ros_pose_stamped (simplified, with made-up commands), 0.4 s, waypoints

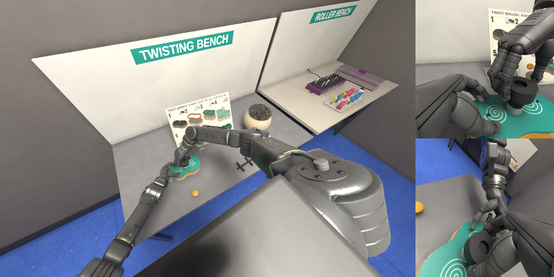R 502 -118 102, -1 -2 -100, -5 100 -2, 49, tips 12 6 104, 21 67 106, 6 67 106, -8 34 56, -18 33 50. L 501 -65 67, 9 -71 -70, -99 -2 -10, 41, tips 14 -13 105, 20 -67 105, 5 -67 105, -8 -34 56, -17 -33 50. Base. Head -31 52. Camera 114 -38 790, 53 -32 -79, -52 -85 0
right_pose: {position: {x: 0.5016, y: -0.1178, z: 0.1022}, orientation: {x: 0.027, y: -1.000, z: 0.010, w: 0.004}}
right_gripper: {position: 0.0490}
right_thumb: {thumb_x: 0.0121, thumb_y: 0.0056, thumb_z: 0.1044}
right_index: {index_x: 0.0206, index_y: 0.0673, index_z: 0.1058}
right_middle: {middle_x: 0.0056, middle_y: 0.0670, middle_z: 0.1056}
right_ring: {ring_x: -0.0080, ring_y: 0.0336, ring_z: 0.0557}
right_little: {little_x: -0.0180, little_y: 0.0326, little_z: 0.0501}
left_pose: {position: {x: 0.5011, y: -0.0651, z: 0.0673}, orientation: {x: 0.647, y: -0.658, z: 0.306, w: 0.235}}
left_gripper: {position: 0.0412}
left_thumb: {thumb_x: 0.0141, thumb_y: -0.0129, thumb_z: 0.1053}
left_index: {index_x: 0.0197, index_y: -0.0666, index_z: 0.1054}
left_middle: {middle_x: 0.0053, middle_y: -0.0668, middle_z: 0.1053}
left_ring: {ring_x: -0.0082, ring_y: -0.0339, ring_z: 0.0555}
left_little: {little_x: -0.0175, little_y: -0.0326, little_z: 0.0501}
base: {forward: 0.0000, left: 0.0000, turn_left: 0.000}
head: {pan: -0.546, tilt: 0.907}

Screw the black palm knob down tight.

right_pose: {position: {x: 0.5032, y: -0.1174, z: 0.1024}, orientation: {x: -0.483, y: -0.876, z: 0.004, w: 0.003}}
right_gripper: {position: 0.0301}
right_thumb: {thumb_x: 0.0136, thumb_y: 0.0303, thumb_z: 0.1015}
right_index: {index_x: 0.0189, index_y: 0.0549, index_z: 0.1037}
right_middle: {middle_x: 0.0047, middle_y: 0.0545, middle_z: 0.1026}
right_ring: {ring_x: -0.0080, ring_y: 0.0336, ring_z: 0.0527}
right_little: {little_x: -0.0170, little_y: 0.0326, little_z: 0.0481}
left_pose: {position: {x: 0.5007, y: -0.0647, z: 0.0580}, orientation: {x: 0.650, y: -0.658, z: 0.302, w: 0.230}}
left_gripper: {position: 0.0403}
left_thumb: {thumb_x: 0.0021, thumb_y: -0.0120, thumb_z: 0.1032}
left_index: {index_x: 0.0197, index_y: -0.0668, index_z: 0.1054}
left_middle: {middle_x: 0.0033, middle_y: -0.0638, middle_z: 0.1053}
left_ring: {ring_x: -0.0091, ring_y: -0.0340, ring_z: 0.0556}
left_little: {little_x: -0.0171, little_y: -0.0327, little_z: 0.0501}
